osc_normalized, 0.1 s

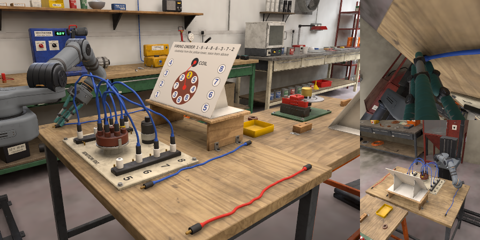R 326 328 29, -71 -2 -70, 70 3 -71, 19. Base. Camera -45 -1110 446, 58 76 -29, 79 -61 -1

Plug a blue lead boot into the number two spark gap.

[0.001, 0.000, 0.037, 0.000, 0.000, 0.000, 1.00, 0.000, 0.000, 0.000]
